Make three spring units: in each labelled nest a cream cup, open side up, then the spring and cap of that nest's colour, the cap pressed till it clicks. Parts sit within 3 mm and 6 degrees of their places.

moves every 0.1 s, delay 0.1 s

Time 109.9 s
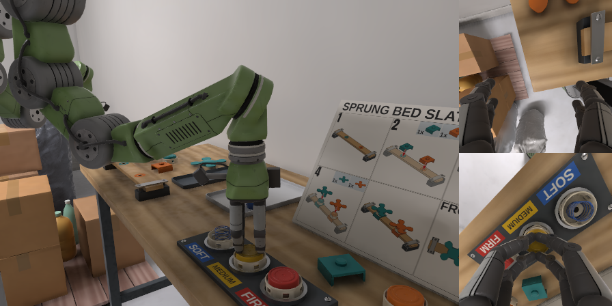C513 R507574388501600499510501599000t518495646i518506646m482506646r482495646e439533418 L363565582500600500531499405126t518574647i518426647m482426647r482574647e348528511

R498501503t500482501i500516501m500515501r500484501
R499492504501502501500t500471501i500529501m500530501r500470501
R499483506501505500500t500470501i500530501m500530501r500470501
R500476517501508499500t500481500i500520500m500521500
R501475529500511500500t500493500i500509500
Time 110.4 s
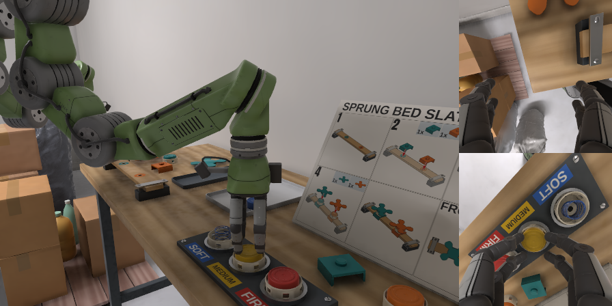C513 R507570391500600500515500599049t518466647i518531646m482531647r482468647e439530419 L364565582500600500531500405126t518574647i518426647m482426647r482574647e348528511

R503482540500512500500m500504500r500497500
R504492547500512500500
R505498550501512500500
R505499550501512500500
R504500550501511500500
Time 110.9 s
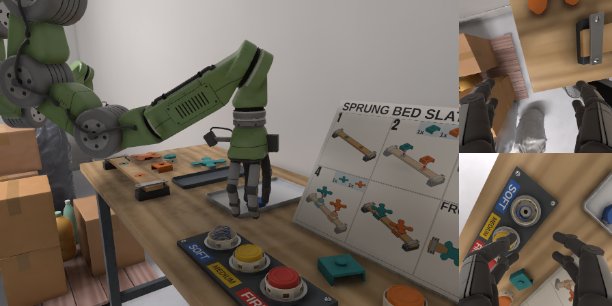C513 R510564414500600499537500593058t518463647i518536647m482537646r482463647e439529425 L364565582500600500531500405126t518574647i518426647m482426647r482574647e348528511

R504500550501511500500
R504499550501512500500
R505500550501512500500
R505502549501512500500
R504506546501512500500
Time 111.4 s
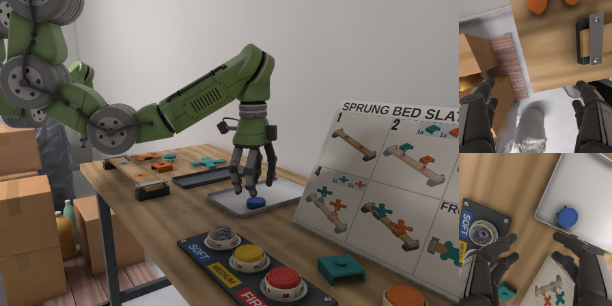C513 R513564441500600499556501583058t518463647i518536647m482537646r482463647e443529432 L364565582500600500531500405126t518574647i518426647m482426647r482574647e348528511

R503512537501512499500
R502517527501511499500
R501519515501511500500
R500517507501511500500
R499511502501508499500
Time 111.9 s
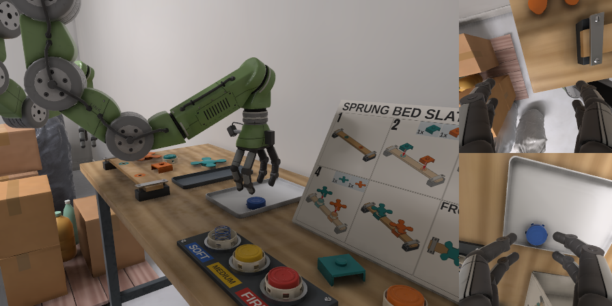C513 R515572457500600500573501569058t518463647i518536647m482537646r482463647e445536437 L364565582500600500531500405126t518574647i518426647m482426647r482574647e348528511

R499505500501504499500
hold
R500499499500500500500
hold
hold
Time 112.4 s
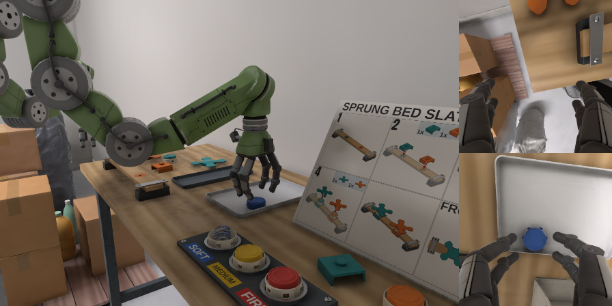C513 R515574457500600500577500564058t518463647i518536647m482537646r482463647e445537437 L364565582500600500531500405126t518574647i518426647m482426647r482574647e348528511

R499507499t500503500i500497500m500497500r500503500
R499515499t500505500i500495500m500495500r500505500
R499516499t500505500r500505500
R499512500t500505500i500495500m500495500r500505500
R499506500t500505500i500495500m500495500r500505500
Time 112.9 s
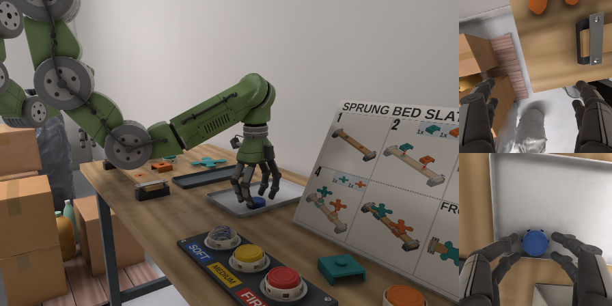C513 R515580457500600500577500564049t518467647i518532647m482533647r482467647e444539436 L364565582500600500531500405126t518574647i518426647m482426647r482574647e348528511

Rt500506500i500495500m500495500r500505500
R499500499t500506500i500495500m500495500r500505500
Rt500506500i500495500m500495500r500505500
Rt500506500i500495500m500495500r500505500
Rt500506500i500495500m500495500r500505500
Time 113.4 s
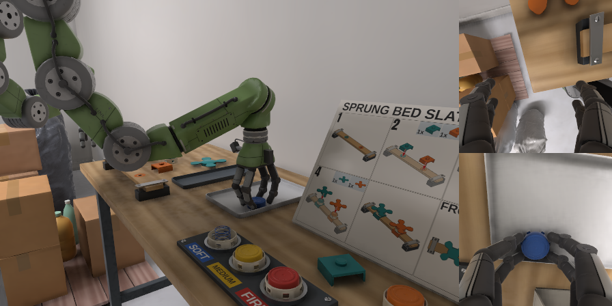C513 R515581457500600500577500564034t518476647i518526647m482526647r482474647e444540436 L364565582500600500531500405126t518574647i518426647m482426647r482574647e348528511

Rt500501500i500498500m500499500r500505500
Rt500502500m500499500r500501500
Rt500507497i500491497m500491497r500508497
Rt500513496i500483495m500483495r500515495
Rt500514495i500481494m500481494r500517494
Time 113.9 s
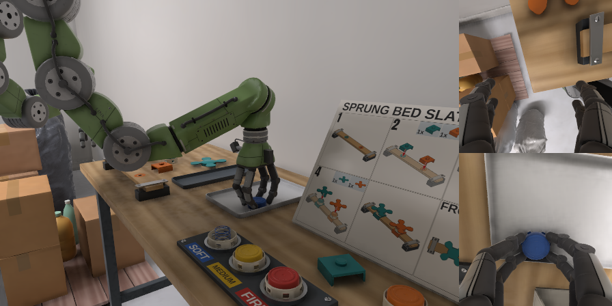C513 R515581457500600500577500564030t518478647i518524647m482525647r482477646e444540436 L364565582500600500531500405126t518574647i518426647m482426647r482574647e348528511

Rt500511496i500485495m500485495r500513496
Rm500486496
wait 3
R499491499
R499481498
R497470494
